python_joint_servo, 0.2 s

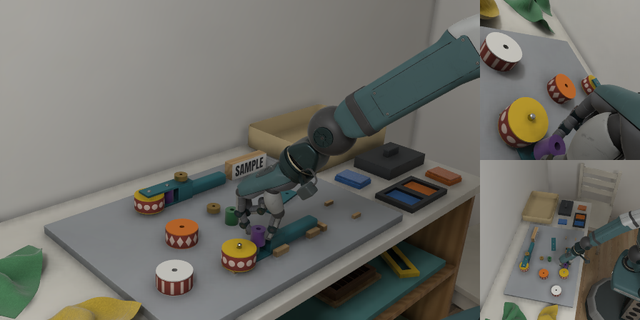R joints -30 0 131 12 -9, 437 227 890, 5 -8 -100, 80 60 0, 10, tips 15 29 124, 15 64 125, 6 44 63. Torso joints 480. Camera -310 691 1400, 80 -45 -40, -47 -88 4
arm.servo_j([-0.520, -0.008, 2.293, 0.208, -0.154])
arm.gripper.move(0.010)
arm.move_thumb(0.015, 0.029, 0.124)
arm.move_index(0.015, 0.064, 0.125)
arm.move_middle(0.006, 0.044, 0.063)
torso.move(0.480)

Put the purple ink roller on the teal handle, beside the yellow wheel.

arm.servo_j([-0.521, 0.005, 2.300, 0.188, -0.153])
arm.gripper.move(0.000)
arm.move_thumb(0.017, 0.040, 0.122)
arm.move_index(0.016, 0.054, 0.122)
arm.move_middle(0.006, 0.045, 0.063)
